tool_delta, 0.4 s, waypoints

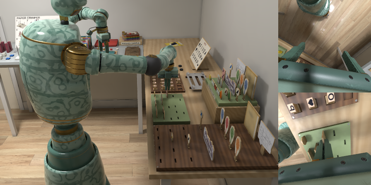R 145 691 1358, 0 100 -1, 100 0 0, 3. L -227 527 1540, 0 100 0, -42 0 91, 110. Base. Camera 748, -1 47 88, 100 2 0

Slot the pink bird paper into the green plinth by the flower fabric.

R499500502500501500516 L500499500 B500500500
